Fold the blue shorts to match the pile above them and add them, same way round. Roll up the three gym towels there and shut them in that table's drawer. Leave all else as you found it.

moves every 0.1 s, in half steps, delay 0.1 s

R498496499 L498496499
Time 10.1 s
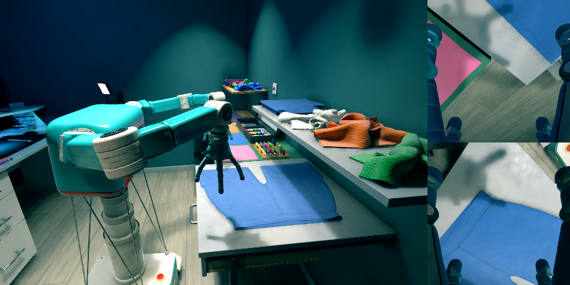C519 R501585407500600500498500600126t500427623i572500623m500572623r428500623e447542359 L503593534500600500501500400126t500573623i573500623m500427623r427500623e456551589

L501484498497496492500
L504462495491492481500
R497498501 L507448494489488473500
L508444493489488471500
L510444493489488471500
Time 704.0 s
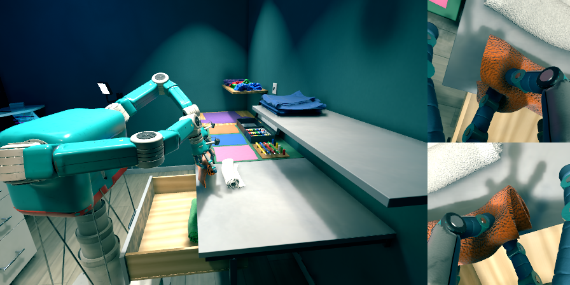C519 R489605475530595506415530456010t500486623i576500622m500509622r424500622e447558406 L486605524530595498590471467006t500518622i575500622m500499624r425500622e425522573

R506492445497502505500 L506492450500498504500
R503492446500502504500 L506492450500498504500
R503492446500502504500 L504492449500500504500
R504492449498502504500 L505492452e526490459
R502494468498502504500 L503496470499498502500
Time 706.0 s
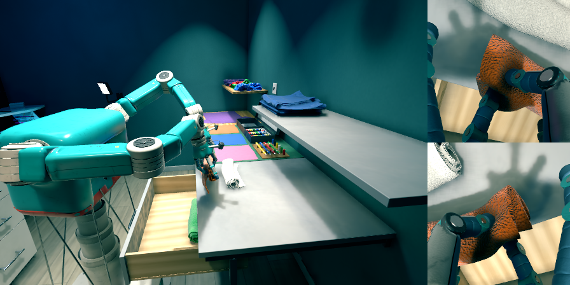C519 R491603458525597504413524458010t500486623i576500622m500509622r424500622e450557390 L488603507525597498591475468005t500518622i575500622m500499624r425500622e435519560

hold
hold
hold
hold
hold
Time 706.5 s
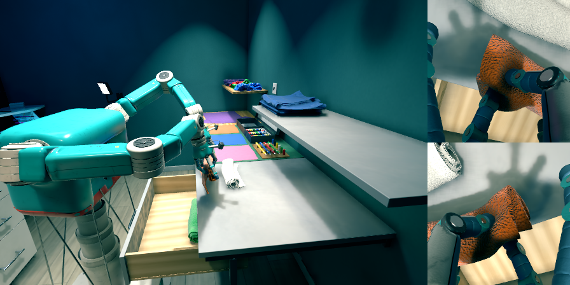C519 R491603458525597504413524458010t500486623i576500622m500509622r424500622e450557390 L488603507525597498591475468005t500518622i575500622m500499624r425500622e435519560

hold
hold
hold
R501496494 L501496494
R510496460 L511496463
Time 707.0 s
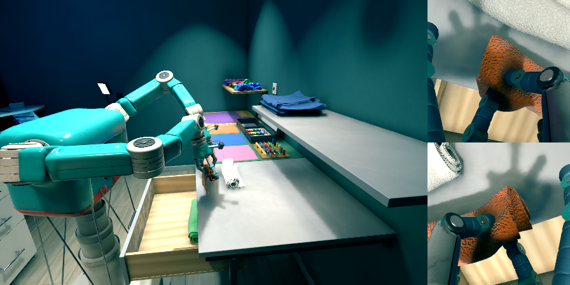C519 R491603458525597504413524458010t500486623i576500622m500509622r424500622e450557390 L488603507525597498591475468005t500518622i575500622m500499624r425500622e435519560

R520496425501502498500 L521496426503500499500
R525496408 L528496407
R525498408e495498425 L527498409
R526502417e492498432 L526502417498502499500
R526508421 L526506421
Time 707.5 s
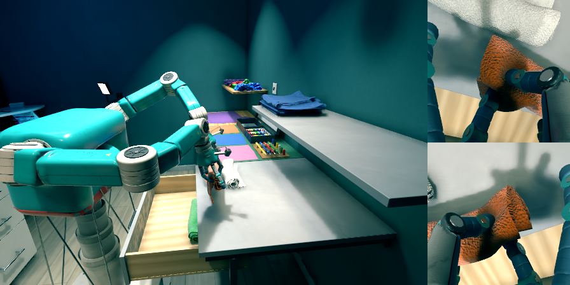C519 R497603438526596504412525459010t500486623i576500622m500509622r424500622e450558373 L495603487525597499591476467005t500518622i575500622m500499624r425500622e444521544

R525512423 L527512424
R522512429498502499500 L523514431
R499526455499502497500 L501526456500500496500
R474540485 L476540485
R467538500501500498500 L467538500500500496500
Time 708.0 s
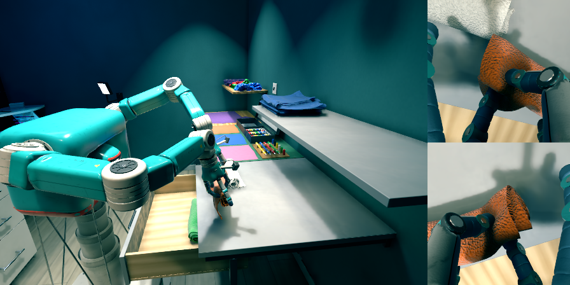C519 R501609421527596504412526459010t500486623i576500622m500509622r424500622e447560359 L499609470527596499591475466005t500518622i575500622m500499624r425500622e451527528

R471528500502500496500 L468530503e499498497
R470524497 L470524499499500497500e498494495
R470524499499500497500 L470522499
R469522501 L471522502
R470520499 L469522501
